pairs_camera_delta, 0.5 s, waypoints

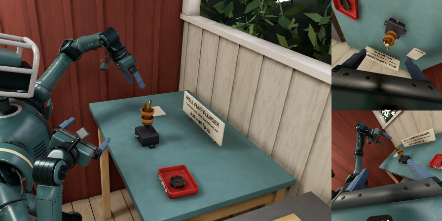R -226 62 889, 21 -38 90, 88 48 0, 110. L -122 -112 1231, 43 78 46, -48 -23 85, 110. Base. Camera 748, 5 -89 -46

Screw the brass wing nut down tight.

done
